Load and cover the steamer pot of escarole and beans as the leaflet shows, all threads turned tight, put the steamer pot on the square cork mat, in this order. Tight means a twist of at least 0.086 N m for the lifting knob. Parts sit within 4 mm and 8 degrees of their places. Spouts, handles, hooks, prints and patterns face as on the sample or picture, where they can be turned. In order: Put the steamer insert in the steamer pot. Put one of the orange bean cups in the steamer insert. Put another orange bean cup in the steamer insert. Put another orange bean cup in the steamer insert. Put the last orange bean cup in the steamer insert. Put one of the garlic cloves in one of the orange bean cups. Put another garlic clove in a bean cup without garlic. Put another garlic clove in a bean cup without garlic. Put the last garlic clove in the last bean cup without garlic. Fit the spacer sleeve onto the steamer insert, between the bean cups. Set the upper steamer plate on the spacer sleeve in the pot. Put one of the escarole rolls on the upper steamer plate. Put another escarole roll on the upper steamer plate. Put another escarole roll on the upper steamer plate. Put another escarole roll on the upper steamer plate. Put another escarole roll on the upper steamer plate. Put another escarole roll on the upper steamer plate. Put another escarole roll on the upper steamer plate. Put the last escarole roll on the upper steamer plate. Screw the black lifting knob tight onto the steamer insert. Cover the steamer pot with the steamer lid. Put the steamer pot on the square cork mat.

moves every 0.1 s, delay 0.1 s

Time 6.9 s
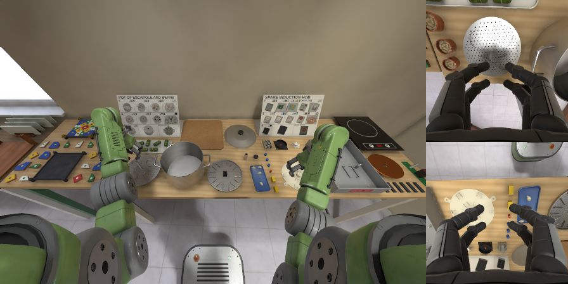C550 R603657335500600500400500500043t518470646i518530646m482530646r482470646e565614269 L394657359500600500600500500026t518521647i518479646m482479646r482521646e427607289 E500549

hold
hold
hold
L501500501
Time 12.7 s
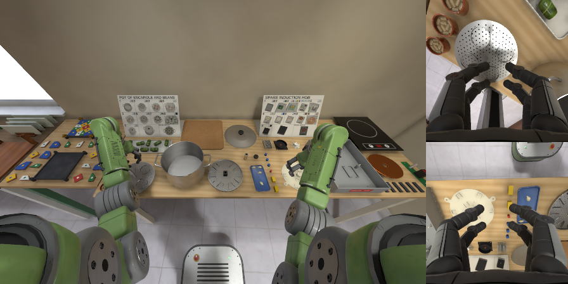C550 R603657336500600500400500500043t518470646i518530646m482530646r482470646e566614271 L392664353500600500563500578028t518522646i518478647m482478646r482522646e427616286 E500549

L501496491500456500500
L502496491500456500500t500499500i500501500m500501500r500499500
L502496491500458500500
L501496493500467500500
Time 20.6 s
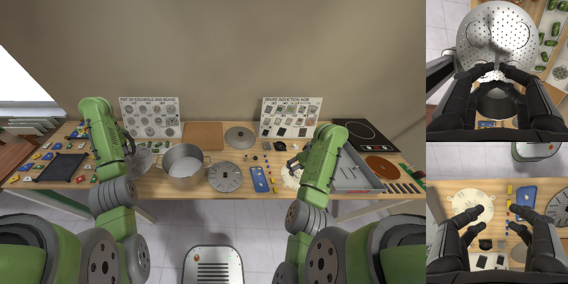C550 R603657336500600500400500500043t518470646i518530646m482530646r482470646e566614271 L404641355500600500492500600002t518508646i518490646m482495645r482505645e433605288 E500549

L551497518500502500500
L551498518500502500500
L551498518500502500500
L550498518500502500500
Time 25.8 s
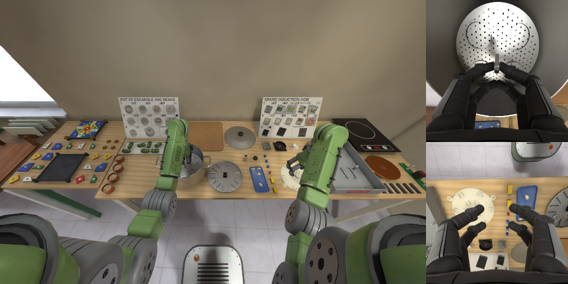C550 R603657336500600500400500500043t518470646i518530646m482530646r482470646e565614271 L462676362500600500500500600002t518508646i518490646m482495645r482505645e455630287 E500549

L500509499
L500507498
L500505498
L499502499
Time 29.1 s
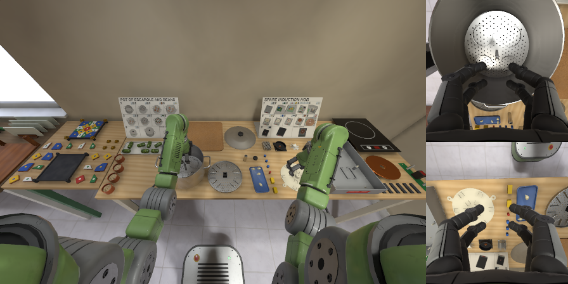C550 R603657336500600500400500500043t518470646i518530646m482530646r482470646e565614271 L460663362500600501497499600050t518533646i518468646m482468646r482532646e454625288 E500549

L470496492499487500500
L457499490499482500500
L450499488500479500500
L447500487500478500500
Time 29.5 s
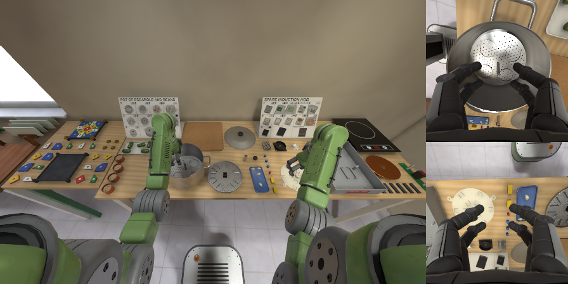C550 R603657336500600500400500500043t518470646i518530646m482530646r482470646e565614271 L442663357501600501470499595054t518535646i518465646m482465646r482535646e448626285 E500549

L447500487500478500500
L447500487500478500500
L448500487499477501500
L448500487499477501500
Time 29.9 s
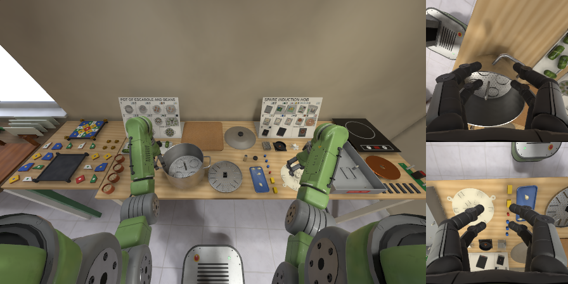C550 R603657336500600500400500500043t518470646i518530646m482530646r482470646e566614271 L421663353501600500443500582054t518535646i518465646m482465646r482535646e440626282 E500549

L448501487500478500500
L448504487500478500500
L448508487500478501500
L449510487500478501500
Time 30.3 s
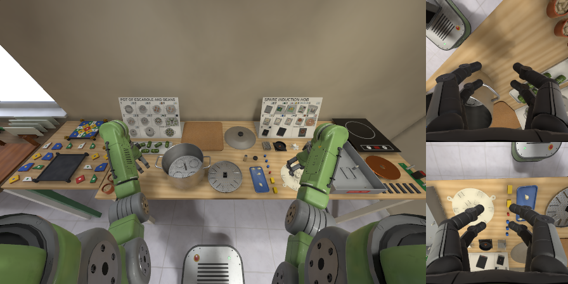C550 R603657336500600500400500500043t518470646i518530646m482530646r482470646e566614271 L399665348501600500419500558054t518535646i518465646m482465646r482535646e431628282 E500549

L450513487500478501500
L451516488500479501500
L451517488500479500500
L451518488500479500500
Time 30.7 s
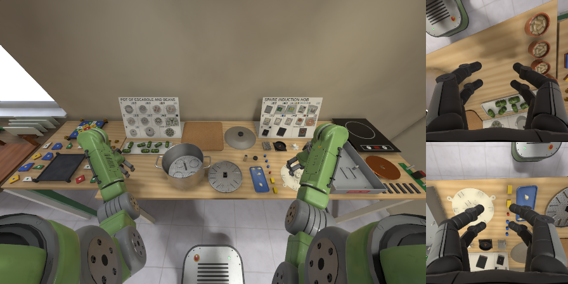C550 R603657336500600500400500500043t518470646i518530646m482530646r482470646e566614271 L374673342501600500403501525054t518535646i518465646m482465646r482535646e420629282 E500549

L451518488500479501500
L452517488500480501500
L456516489500481501500
L461514490500483501500
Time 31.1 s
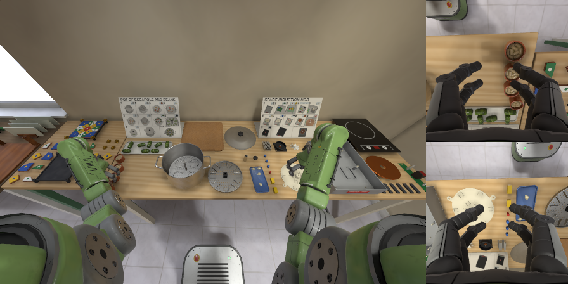C550 R603657336500600500400500500043t518470646i518530646m482530646r482470646e566614271 L356680338502600500400502498054t518535646i518465646m482465646r482535646e409626284 E500549

L472509492501488501500
L484505495501492501500
L494502498
hold
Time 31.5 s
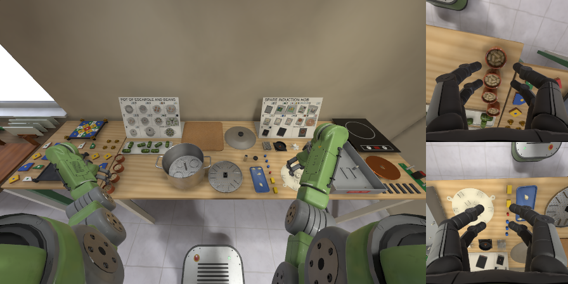C550 R603657336500600500400500500043t518470646i518530646m482530646r482470646e566614271 L347684336501600500401501485054t518535646i518465646m482465646r482535646e404622284 E500549

hold
L502498499500500501500
L501499499
hold
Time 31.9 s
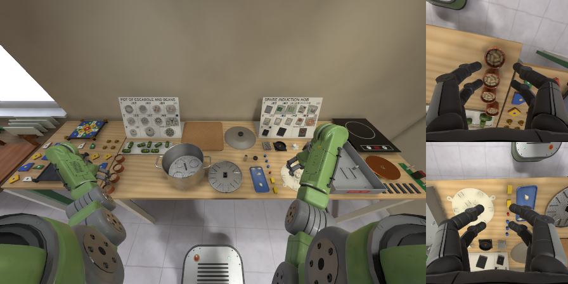C550 R603657336500600500400500500043t518470646i518530646m482530646r482470646e566614271 L347684336500600500401500485054t518535646i518465646m482465646r482535646e404623284 E500549

L501500499
L502504497
L504511495
L505519492
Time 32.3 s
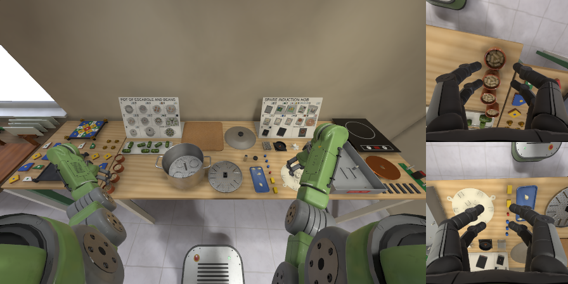C550 R603657336500600500400500500043t518470646i518530646m482530646r482470646e566614271 L348686335501600500401500485054t518535646i518465646m482465646r482535646e405624283 E500549

L505524491
L504523493
L503518496
L502514498
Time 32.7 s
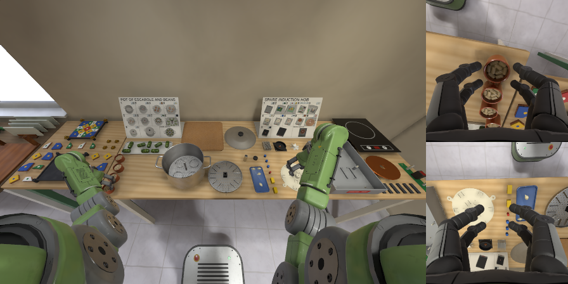C550 R603657336500600500400500500043t518470646i518530646m482530646r482470646e566614271 L349697332501600500401501485054t518535646i518465646m482465646r482535646e406627282 E500549

L501511499
L501506500
L501501499
hold
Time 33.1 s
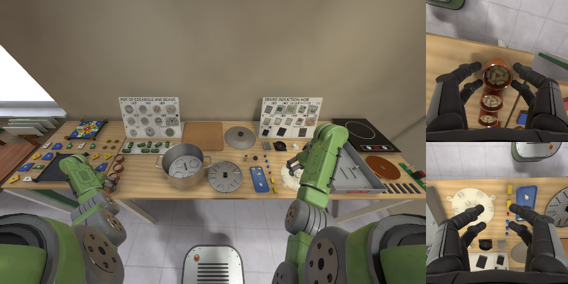C550 R603657336500600500400500500043t518470646i518530646m482530646r482470646e566614271 L349699332500600500401500485054t518535646i518465646m482465646r482535646e406627282 E500549

Lt500498500i500502500m500502500r500498500
Lt500495500i500505500m500505500r500496500
hold
Lt500495500i500505500m500505500r500495500
Lt500495500i500505500m500505500r500496500
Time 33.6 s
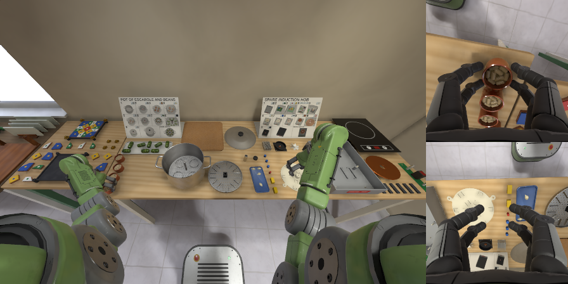C550 R603657336500600500400500500043t518470646i518530646m482530646r482470646e566614271 L349699332500600500401500485045t518531646i518469646m482469646r482531646e406627282 E500549

Li500505500r500496500
Lt500496500i500504500m500504500r500496500
Lt500501500i500499500m500499500r500496500
Lt500496499i500506499m500505499r500495499
Lt500489497i500516496m500516496r500485496
Lt500482494i500526491m500526491r500476491
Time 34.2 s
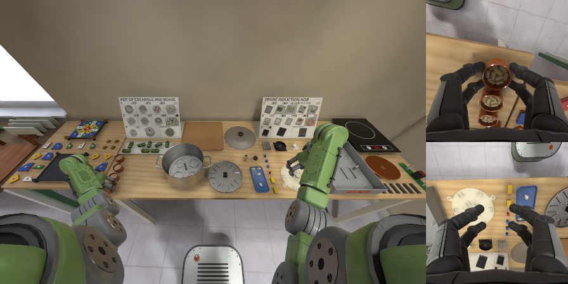C550 R603657336500600500400500500043t518470646i518530646m482530646r482470646e566614271 L349699332500600500401500485040t518528646i518472647m482472646r482528646e406627282 E500549

Lt500481494i500527490m500526491r500474491
Lt500488497i500517495m500517495r500483495
L501494499
L501488499
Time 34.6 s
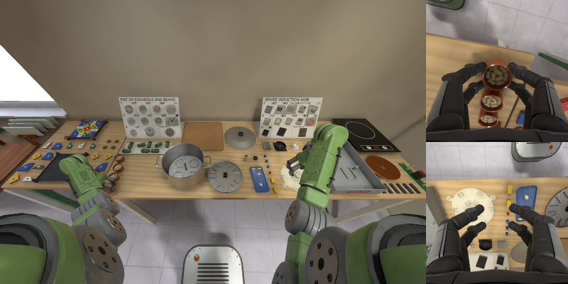C550 R603657336500600500400500500043t518470646i518530646m482530646r482470646e566614271 L349699332500600500401500485036t519526646i518474646m482474646r482526646e406627281 E500549

L501480499
L501475499
L501477499t499486496i500520494m500520494r500480494
L501483499t499484495i500522493m500522493r500478493
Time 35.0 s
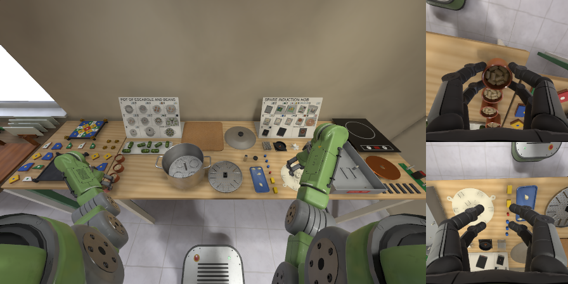C550 R603657336500600500400500500043t518470646i518530646m482530646r482470646e566614271 L349690333500600500401500485036t519526646i518474646m482474646r482526646e407627281 E500549

L501491499t499482494i500525491m500525491r500475491
hold
hold
hold
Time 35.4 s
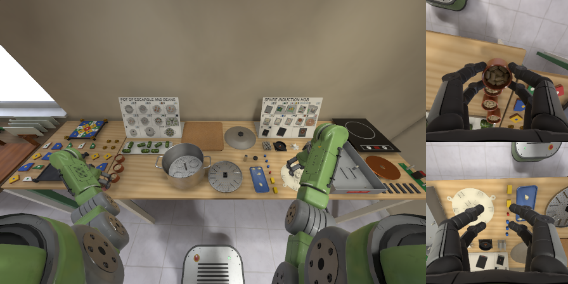C550 R603657336500600500400500500043t518470646i518530646m482530646r482470646e566614271 L349688332500600500401500485036t519526646i518474646m482474646r482526646e407627281 E500549

hold
hold
L502499499
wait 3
L501491499
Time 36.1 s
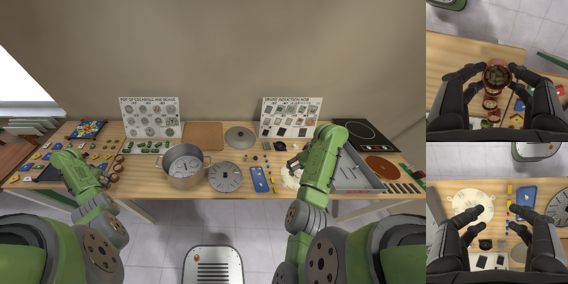C550 R603657336500600500400500500043t518470646i518530646m482530646r482470646e566614271 L349688333500600500401500485036t519526646i518474646m482474646r482526646e407627281 E500549

L503483500500501501500
L512475503500503501500
L523469506500505500500
L536471510500508500500
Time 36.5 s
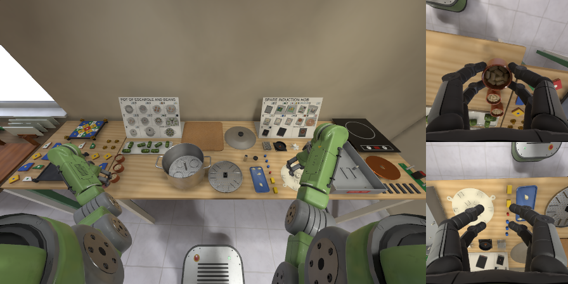C550 R603657336500600500400500500043t518470646i518530646m482530646r482470646e566614271 L356677335499600500400499491036t519526646i518474646m482474646r482526646e410627281 E500549

L546477514500510500500
L550480515499511499500
L550480515499511499500
L550481516500511499500
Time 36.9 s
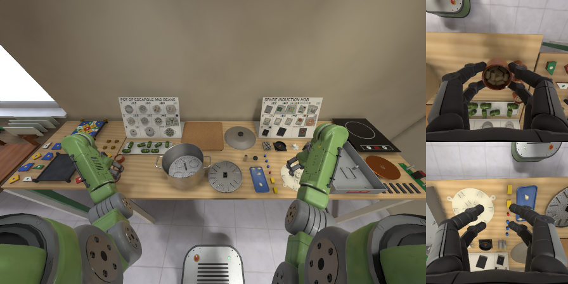C550 R603657336500600500400500500043t518470646i518530646m482530646r482470646e566614271 L377669342499600500400499507036t519526646i518474646m482474646r482526646e420629282 E500549

L550481516500511499500
L550481515500512499500
L550483515500512499500
L552486515499511500500
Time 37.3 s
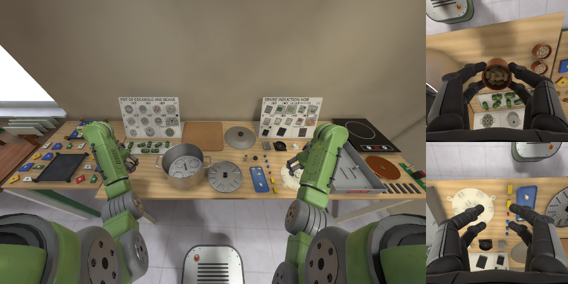C550 R603657336500600500400500500043t518470646i518530646m482530646r482470646e566614271 L396662348500600500402499522036t519526646i518474646m482474646r482526646e429627283 E500549

L552488516499511500500
L552493516500512499500
L552496516500512499500
L551498516500512499500
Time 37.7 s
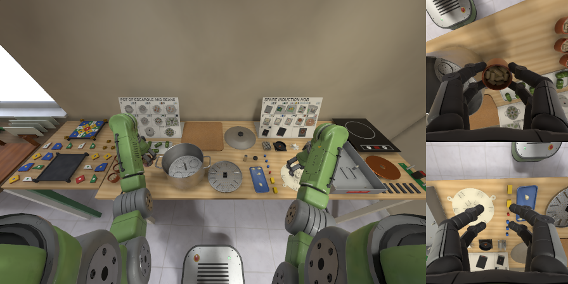C550 R603657336500600500400500500043t518470646i518530646m482530646r482470646e566614271 L418659355499600500408499538036t519526646i518474646m482474646r482526646e438624286 E500549

L552498516501512499500
L552499515500511500500
L552499516500511500500
L551499516500512499500
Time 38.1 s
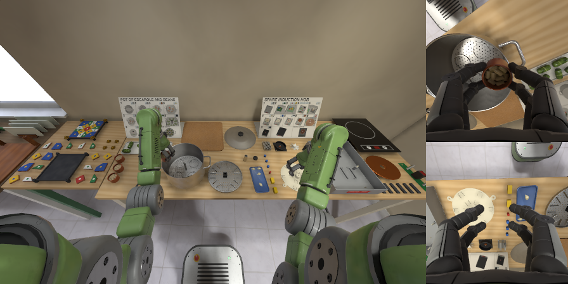C550 R603657336500600500400500500043t518470646i518530646m482530646r482470646e566614271 L441659363499600499416499554036t519526646i518474646m482474646r482526646e447623291 E500549

L550499515501512499500
L550500515501511499500
L547503514501510499500
L535514510500508500500
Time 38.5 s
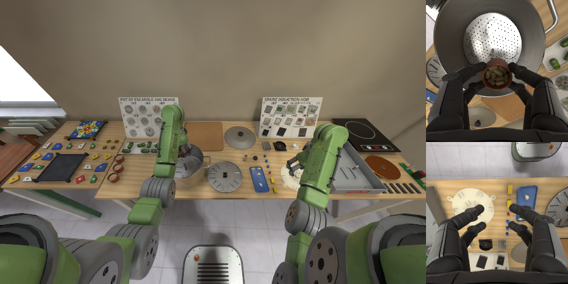C550 R603657336500600500400500500043t518470646i518530646m482530646r482470646e565614271 L465660370499600500427500569036t519526646i518474646m482474646r482526646e456622297 E500549

L522526506500506500500
L509536502
L501541500
L497543499
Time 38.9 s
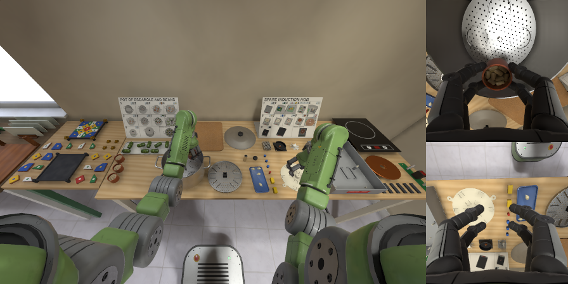C550 R603657336500600500400500500043t518470646i518530646m482530646r482470646e565614271 L469675372499600499430500572036t519526646i518474646m482474646r482526646e458627297 E500549

L497540498
L497531498
L498520499
L498509499
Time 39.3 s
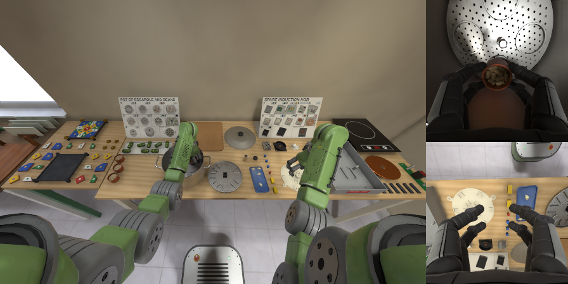C550 R603657336500600500400500500043t518470646i518530646m482530646r482470646e565614271 L469689372499600499430500571036t519526646i518474646m482474646r482526646e458631296 E500549

hold
hold
Le499487499
hold
hold
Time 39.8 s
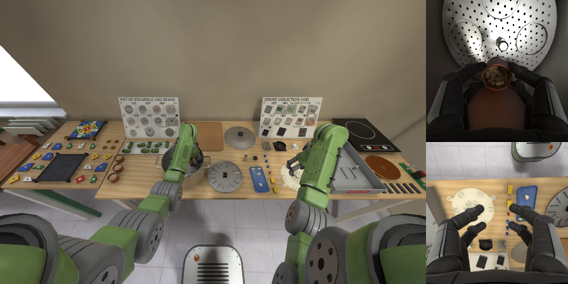C550 R603657336500600500400500500043t518470646i518530646m482530646r482470646e565614271 L469689372499600500430500571036t519526646i518474646m482474646r482526646e458631295 E500549

L498499499
hold
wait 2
L500502501501500499500
L500506503
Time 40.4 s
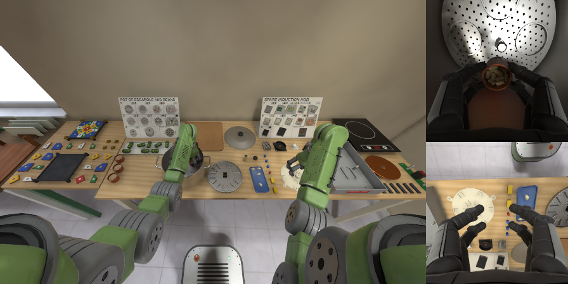C550 R603657336500600500400500500043t518470646i518530646m482530646r482470646e565614271 L469690372500600500430500571036t519526646i518474646m482474646r482526646e458631296 E500549

L500508502
L500507500t500487496i501519494m501519495r501482495
L499505499t500495499i500507499m500507499r500494499
L499500499t500501500i500499500m500499500r500501500
